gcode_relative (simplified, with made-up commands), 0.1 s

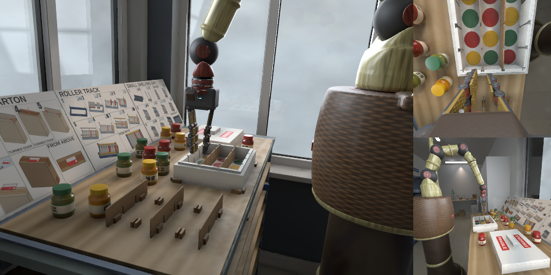R 505 200 136, 0 -1 -100, -98 -18 0, 22. Base. Camera 102 972 395, 43 -87 -26, -89 -46 6

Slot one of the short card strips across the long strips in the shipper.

G91 G1 X-4.4 Y27.1 Z0.2
